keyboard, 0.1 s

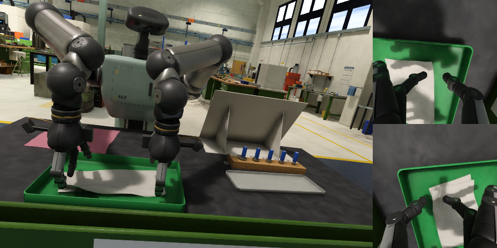R -247 313 510, -1 100 5, -9 -5 99, 32, tips 0 -26 145, 23 99 132, 0 24 147, -23 99 132. L -23 314 534, 0 100 6, 10 6 -99, 31, tips 0 25 145, 23 -97 134, 0 -24 147, -23 -102 130. Base. Camera 1231, 4 26 96, 99 -15 0

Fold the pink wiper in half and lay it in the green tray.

R> a1 r20 w5 index 0 1 -2 ring 0 1 -2 L> a1 r19 w5 index 0 -1 0
